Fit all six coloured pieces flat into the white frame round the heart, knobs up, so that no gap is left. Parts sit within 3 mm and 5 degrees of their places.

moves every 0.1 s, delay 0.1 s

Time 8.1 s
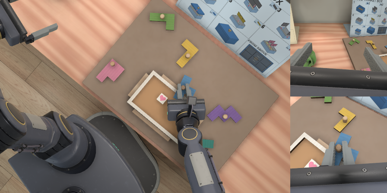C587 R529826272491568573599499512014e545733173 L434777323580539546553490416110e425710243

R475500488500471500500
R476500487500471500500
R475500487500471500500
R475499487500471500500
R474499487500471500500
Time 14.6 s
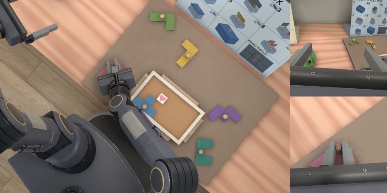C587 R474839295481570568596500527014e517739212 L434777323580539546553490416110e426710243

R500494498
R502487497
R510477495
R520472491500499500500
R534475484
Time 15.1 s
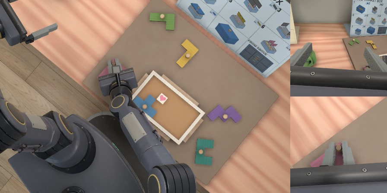C587 R478831293481570569596500527014e516733205 L434777323580539546553490416110e426710243

R545483479500499500500
R554492476500499500500
R555497475
R546500479500499500500
R534501484
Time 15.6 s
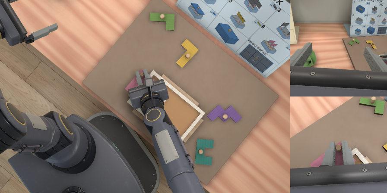C587 R504826282480570568596500529014e533730189 L434777323580539546553490416110e425710243

R519503491
R509504495
hold
hold
hold
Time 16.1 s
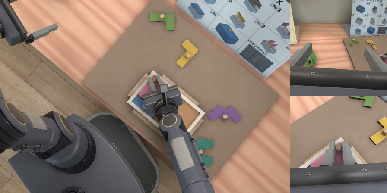C587 R509828279480570568596500529014e537731186 L434777323580539546553490416110e425710243

R500501498498500500500
R500502497496500500500
R500502497495501500500
R500502498
R500501499
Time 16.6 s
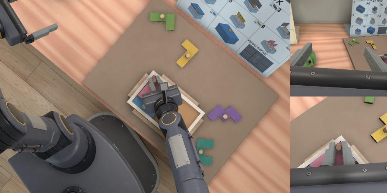C587 R509829279480574564596502528014e532729188 L434777323580539546553490416110e425710243

R500501500
R499501500502500500500
R499503499505500500500
R500502498505500500500
R501500498503500501500
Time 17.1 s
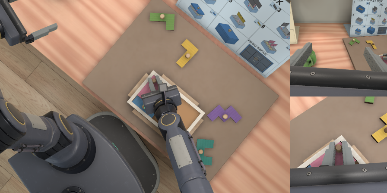C587 R509830279480571568596500528014e538733187 L434777323580539546553490416110e425710243

R500500499501500500513
R499501499
hold
hold
hold
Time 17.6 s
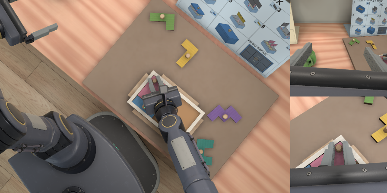C587 R509831279480570568596500528027e539734187 L434777323580539546553490416110e425710243

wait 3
R500493499
R500488498
R501484497500501500500
R502484496500504500500
R505489492499509500500
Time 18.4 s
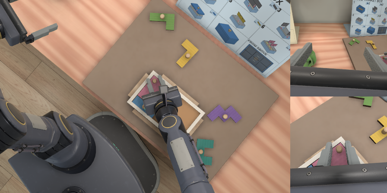C587 R509826279481570568596500527027e534729184 L434777323580539546553490416110e425710243

R508495487498515500500
R511499482497521500500
R514500479497525500500e468482496
R515500476496528500500e463482498
R516499476496529500500e464484498
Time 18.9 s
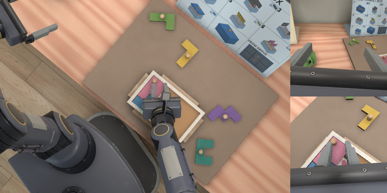C587 R514824271503573568600501494027e521721182 L434777323580539546553490416110e425710243

R516500475496528500500e469488498
R516501475497528500500e474492499
R516500475498529501500e480494499
R516500475498528501500
R516500475498528501500
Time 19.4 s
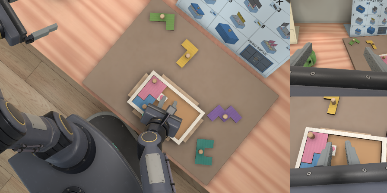C587 R523824259534577554584501446027e510716180 L434777323580539546553490416110e425710243

R516500474498529501500
R515500475499529501500
R515500475500528500500
R515500475500527499500
R515500475500527499500
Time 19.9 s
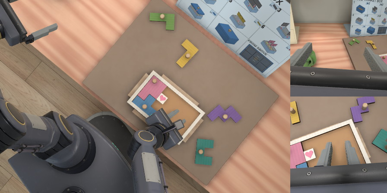C587 R531825246555578530547501412027e506716182 L434777323580539546553490416110e425710243

R514500475500528499500
R514500475500529499500
R515500474500528499500
R515501474500528499500
R514505474500528498500
